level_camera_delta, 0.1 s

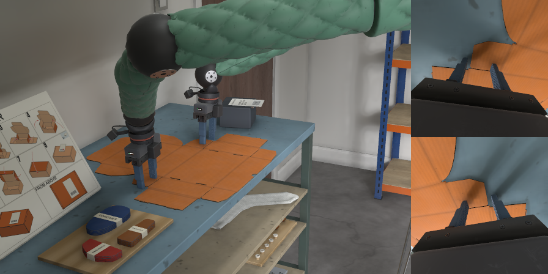R -11 708 1899, -5 100 -8, 47 10 88, 53. L -179 708 1586, 4 100 9, 47 -10 88, 52. Base. Camera 724, -1 35 94, 100 2 0

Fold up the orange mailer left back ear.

R496502492499500500497 L504502507500500499497 B500500500
